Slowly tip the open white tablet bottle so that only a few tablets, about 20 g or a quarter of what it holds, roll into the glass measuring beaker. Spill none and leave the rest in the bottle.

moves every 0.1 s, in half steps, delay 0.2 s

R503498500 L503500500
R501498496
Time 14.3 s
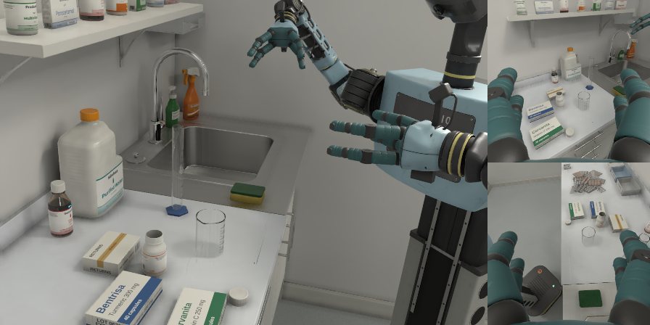C523 R527561567482550415404509525111t519434631i519566631m481566631r481434631e588590615 L549561427425507566566506575112t519566631i519434631m481434631r481566631e640616393

R496494486496498499500
R485488465489496494500
R471478436480492489500
R458470405472490483500
R449462375463488476500
R443458347456488462500
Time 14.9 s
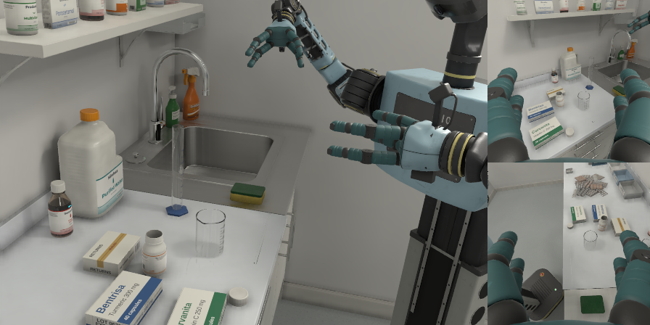C523 R525560563485547413403512523111t519434631i519566631m481566631r481434631e585589615 L550561427425507566566506575112t519566631i519434631m481434631r481566631e640616393

R440460322447488448500
R439468298445490431500
R437484281445496412500
R435510270451504392500
R436550262462512375500
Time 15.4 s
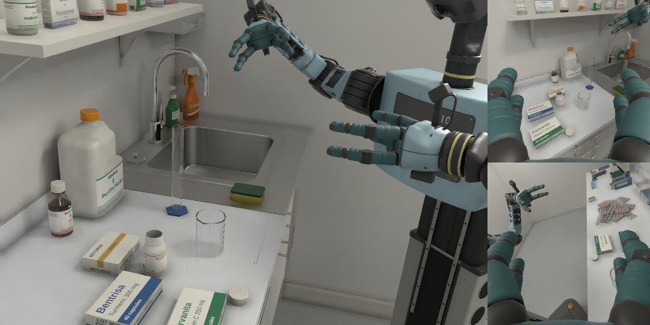C523 R514552534502522403409541507111t519434631i519566631m481566631r481434631e569583615 L549561427425507566566506575112t519566631i519434631m481434631r481566631e640616393

R442600262476522360500
R449650268491534360500
R447676287508548387500
R445686313529560428500e373476383
R444692343551566469500e381468367
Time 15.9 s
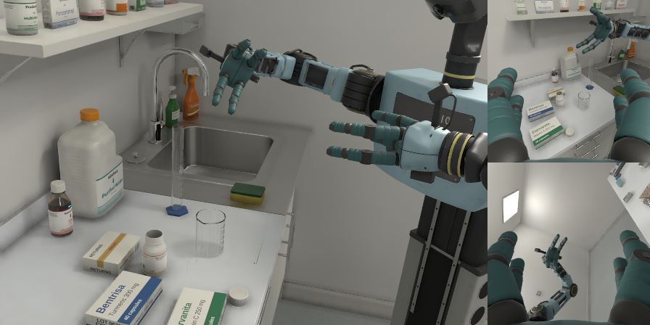C523 R501561488502495400466594494111t519434631i519566631m481566631r481434631e544575606 L549561427425507566566506575112t519566631i519434631m481434631r481566631e640616393

R453706379575566499500
R465718421596562515500
R478710467607556529500
R484690513615548538500
R487660548619540543500
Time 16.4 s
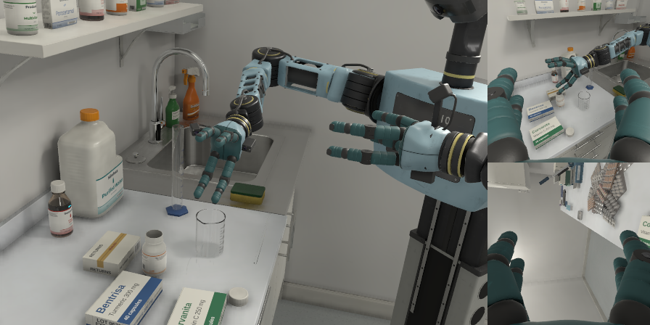C523 R490598458465527410498596529111t519434631i519566631m481566631r481434631e522569582 L549561427425507566566506575112t519566631i519434631m481434631r481566631e640616393

R489624575618534545500 L503498502
R489586588612528546500
R487552590600524544500e501462386
R491524582588520540500e508466397
R491506569572516535500
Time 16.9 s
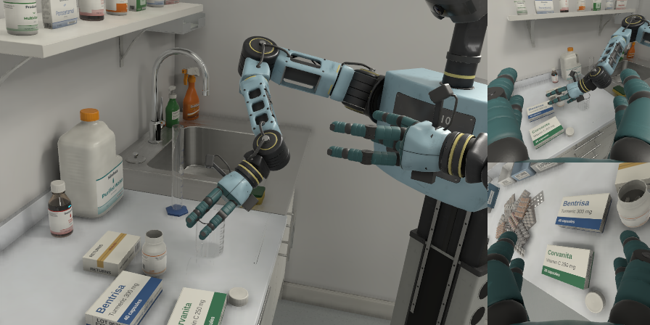C523 R486630466433562459493549587111t519434631i519566631m481566631r481434631e515560555 L549561427425507566566506575112t519566631i519434631m481434631r481566631e640616393

R493494553556512526500
R496492537536508519500
hold
hold
R501498506503502502500
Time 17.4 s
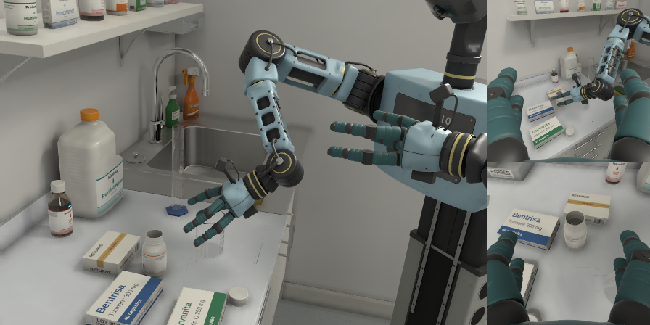C523 R484633479418556495497504600111t519434631i519566631m481566631r481434631e516555541 L550561427425507566566506575112t519566631i519434631m481434631r481566631e640616393

hold
hold
hold
hold
hold
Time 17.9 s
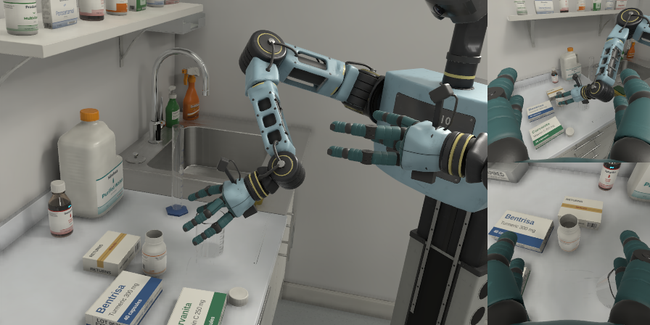C523 R484632480416554498498500600111t519434631i519566631m481566631r481434631e516555540 L550561427425507566566506575112t519566631i519434631m481434631r481566631e640616393

R502498504
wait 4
R494504501t500512500i500488500m500488500r500512500
R486508502e495518503
R474518500t500511500i500489500m500489500r500511500e490532510
R464524500t500510499i500490499m500490499r500510499e486548517
R459530500t500511500i500489500m500489500r500511500e486554517
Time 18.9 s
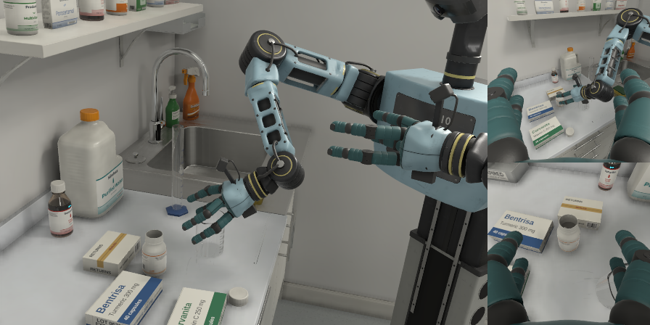C523 R483633480416555498498500600098t519443632i519558632m481558632r481442632e516555540 L550561427425507566566506575112t519566631i519434631m481434631r481566631e640616393

R454532499t500511500i500489500m500489500r500511500
R453534501t500504500
R454538499t500516499i500476498m500476498r500524498e494540501
R457542499t500504500i500495500m500495500r500505500e494548501
R462546500500500500500t500515498i500478496m500478496r500522496e496546499
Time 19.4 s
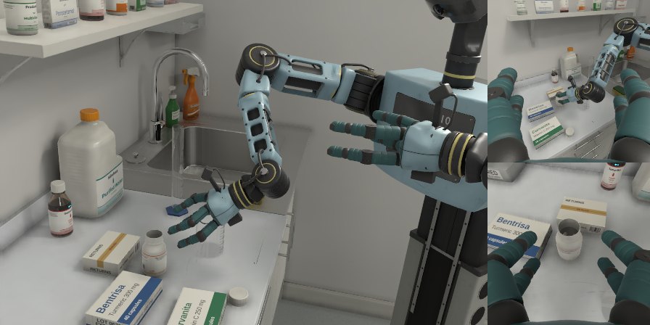C523 R475638480416555498498500600070t519457631i519544631m481544631r481456631e514563542 L549561427425507566566506575112t519566631i519434631m481434631r481566631e640616393

R466548504t500493500i500509500m500509500r500491500e497546495
R471550505t500493500e499538489
R478550505
R482550503
R486544504
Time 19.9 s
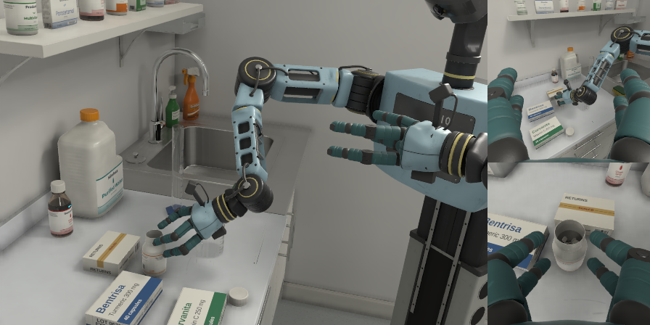C523 R467647479416555499499500600056t519462631i519535631m481535631r481465631e513572542 L549561427425507566566506575112t519566631i519434631m481434631r481566631e640615393

R489538504
R492528504
R495522503e501522498
Re500520503
hold
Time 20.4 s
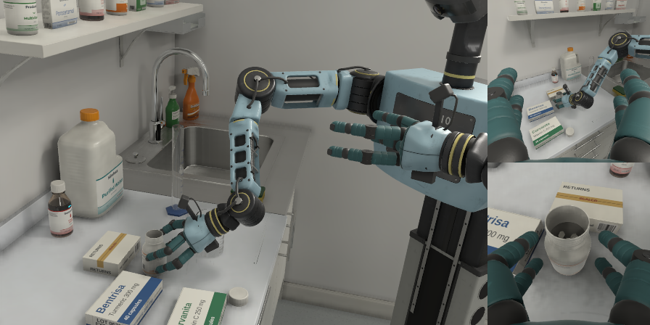C523 R464656480416555499498500600066t519459631i519541631m481541631r481459631e513577540 L549561427425507566566506575112t519566631i519434631m481434631r481566631e640616393

hold
hold
hold
R500500500t500503500i500496500m500496500r500504500
R496500499t500509500i500487499m500487499r500513499
Rt500504500i500494500m500494500r500506500
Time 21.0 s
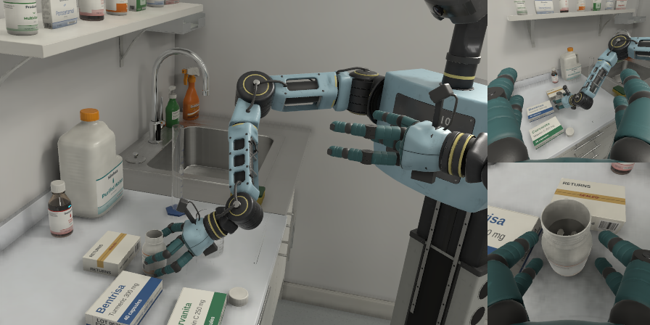C523 R463657480416555499498500600066t519459631i519541631m481541631r481459631e513579540 L549561427425507566566506575112t519566631i519434631m481434631r481566631e640616393

Rt500499500i500501500m500501500r500499500
hold
hold
hold
hold
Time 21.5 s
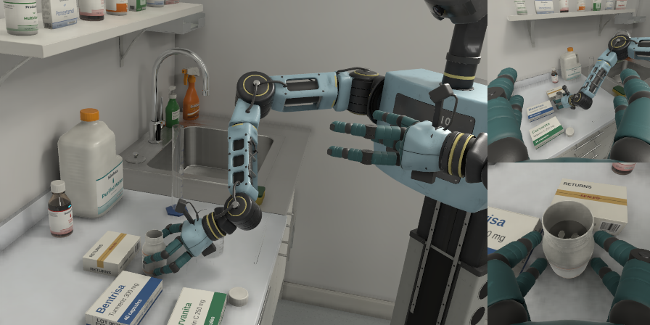C523 R463658480416555499498500600058t519462631i519537631m481537631r481463631e513579540 L549561427425507566566506575112t519566631i519434631m481434631r481566631e640616393

Rt500505500i500495500m500495500r500505500
hold
Rt500505500
Rt500505500i500495500m500495500r500505500
Rt500505500i500495500m500495500r500505500
Rt500505500i500495500m500495500r500505500
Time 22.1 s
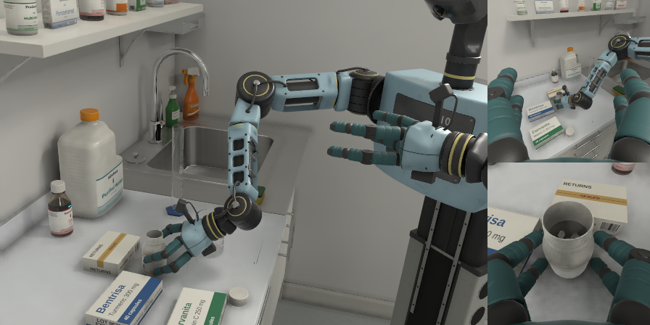C523 R463658480416555499498500600053t519465631i519534631m481534631r481466631e513579540 L549561427425507566566506575112t519566631i519434631m481434631r481566631e640616393

Rt500505500i500495500m500495500r500505500
Rt500499500i500499500m500495500r500501500
Rt500503499i500494499m500494499r500506499
Rt500508498i500487497m500488497r500512497
R502496501t500513497i500482495m500483495r500518495
R502478501t500511498i500483496m500484496
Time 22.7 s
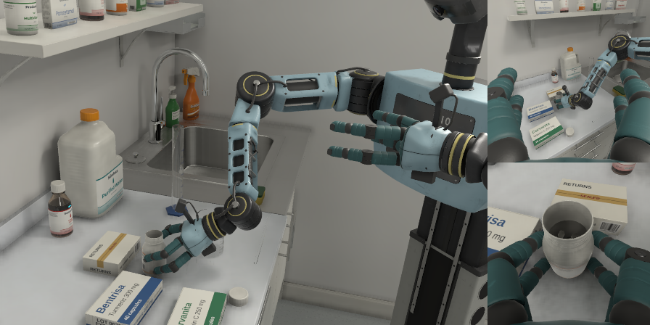C523 R463658480416555499498500600044t519470631i519530631m481529631r481470631e513579540 L549561427425507566566506575112t519566631i519434631m481434631r481566631e640616393

R503456502r500517496
R503422502
R506396502498500503500
R512380507490506503500
R520376511483510505500
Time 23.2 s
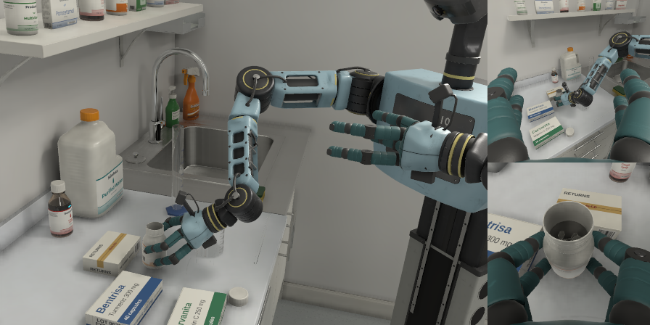C523 R463651480416555498498500600041t519472630i519529631m481528631r481471631e513576542 L549561427425507566566506575112t519566631i519434631m481434631r481566631e640616393

R532390515472518506500
R539410518464522510500
R544434522458526510500
R544450522456528511500t500511498i500483496m500483496r500517496
R544464522456528511500
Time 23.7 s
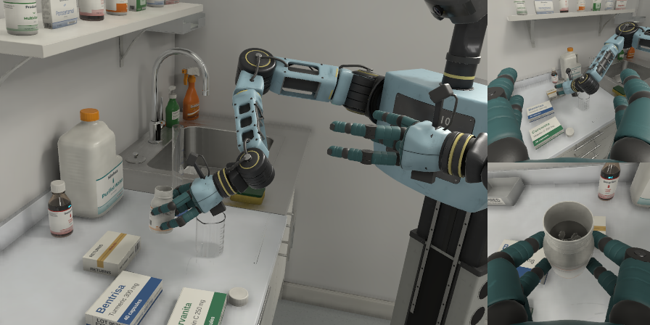C523 R468630482414551498506515599041t519472630i519529631m481528631r481471631e513567550 L549561427425507566566506575112t519566631i519434631m481434631r481566631e640616393

R541472522456528511500e500504513
R541480520456528511500
R538486520456528511500
R538494517456528511500
R535498517458526510500
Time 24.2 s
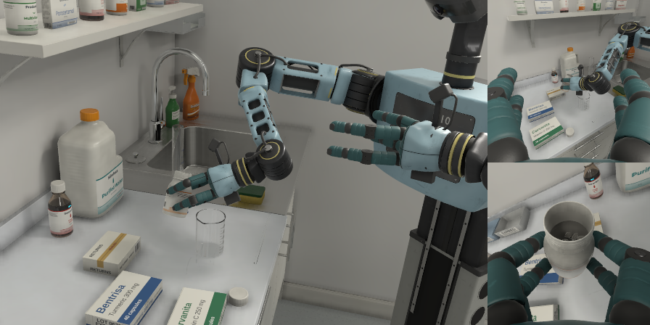C523 R475624486411545499522544587040t519472631i519529631m481528631r481472631e513567555 L549561427425507566566506575112t519566631i519434631m481434631r481566631e640616393

R533500516458526510500
R529504515463524509500
R526504513465522508500
R523504510471518508500
R518502509478514505500
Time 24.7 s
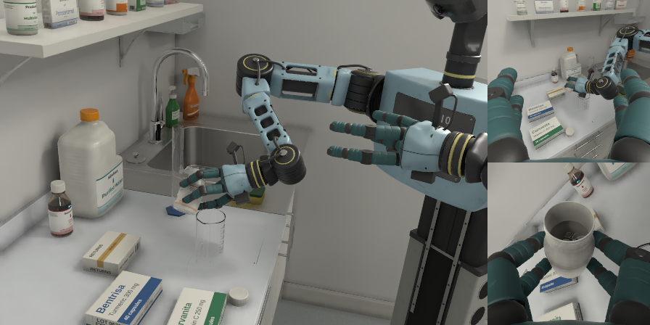C523 R481624489408540503532567567040t519472631i519529631m481529631r481472631e513571555 L549561427425507566566506575112t519566631i519434631m481434631r481566631e640615393

R515502507483510505500
hold
hold
R503498502497502500500
hold
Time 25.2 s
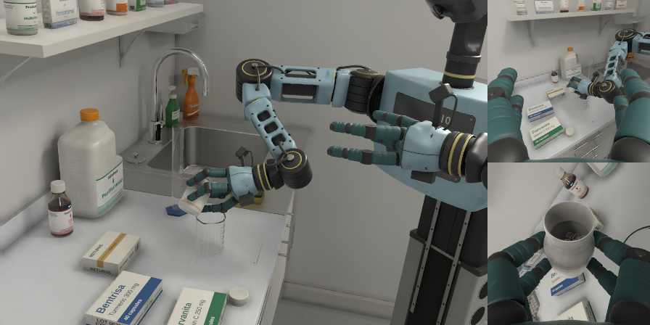C523 R484624490407537506534576555040t519472631i519529631m481529631r481472631e513574554 L549561427425507566566506575112t519566631i519434631m481434631r481566631e640615393

hold
hold
hold
hold
hold
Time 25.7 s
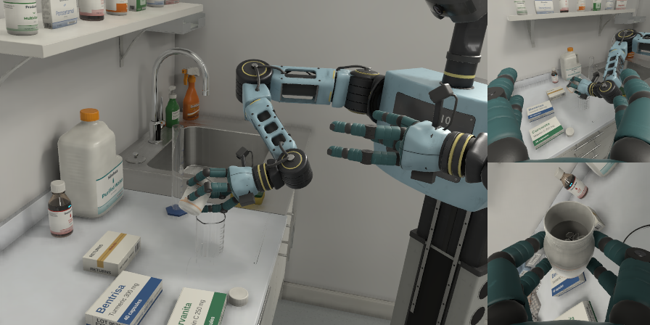C523 R484624490408538506535577554040t519472631i519529631m481529631r481472631e513574554 L549561427425507566566506575112t519566631i519434631m481434631r481566631e640615393

hold
hold
hold
hold
hold
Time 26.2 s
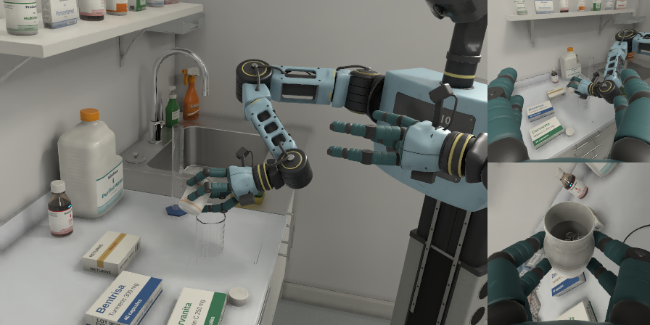C523 R484624490408538506535577554040t519472631i519529631m481529631r481472631e513574554 L549561427425507566566506575112t519566631i519434631m481434631r481566631e640615393

hold
hold
hold
hold
hold
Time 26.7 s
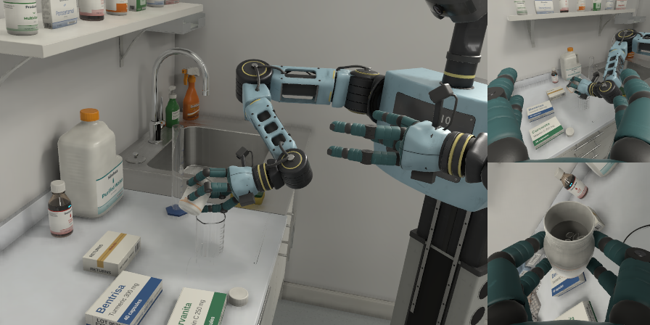C523 R484624490408538506535577554040t519472631i519529631m481529631r481472631e513574554 L549561427425507566566506575112t519566631i519434631m481434631r481566631e640615393

hold
hold
hold
hold
hold
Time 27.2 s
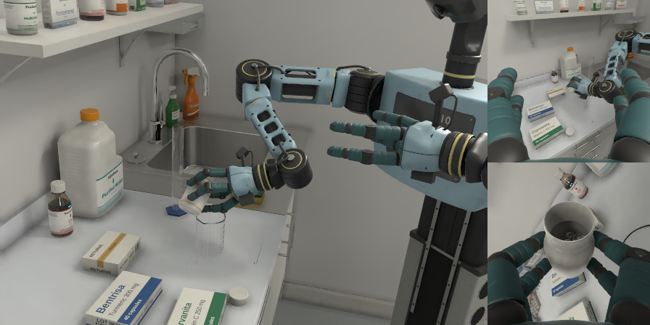C523 R484624490408538506535577554040t519472631i519529631m481529631r481472631e513574554 L549561427425507566566506575112t519566631i519434631m481434631r481566631e640615393

R500500500494502501500
R498502499488506503500
R497508498476510504500
R497512498469512506500
R497518498464514507500
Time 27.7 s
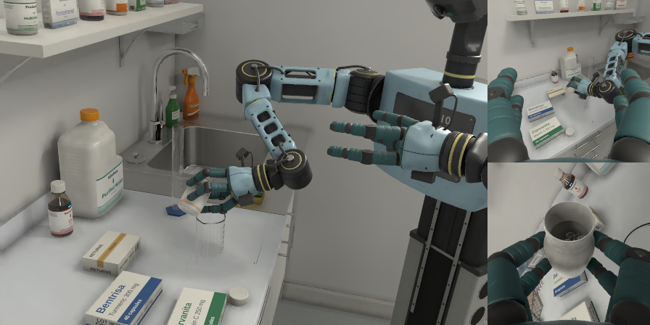C523 R484624490407537506535579551040t519472631i519529631m481529631r481472631e513575554 L549561427425507566566506575112t519566631i519434631m481434631r481566631e640615393

R497518498461516507500
R496516499458516505500
R496512499456516504500
R494508501456516504500
R496506502455518502500
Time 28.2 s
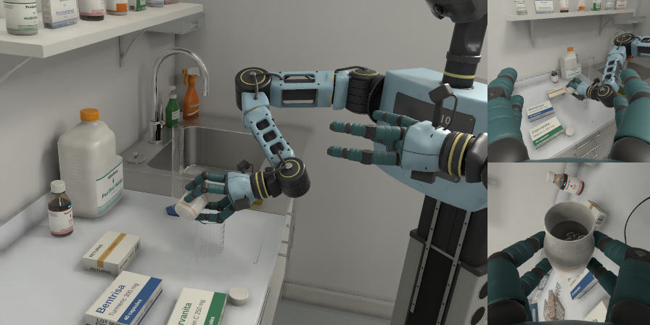C523 R483628489407535506536590526040t519472631i519529631m481529631r481472631e513579553 L549561427425507566566506575112t519566631i519434631m481434631r481566631e640615393

R496502505453518501500
R498502506454518499500
R497500508459516500500
R498498509462514500500
R498496509465514503500
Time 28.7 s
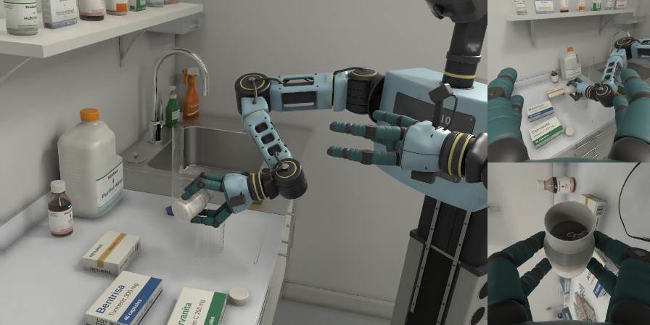C523 R481629489407537506536593494040t519472631i519529631m481529631r481472631e514583555 L549561427425507566566506575112t519566631i519434631m481434631r481566631e640615393

R498496509468514502500
R498498509468514502500
R500500510466514504500e502506507
R500502510466512504500
R501502511467512507500
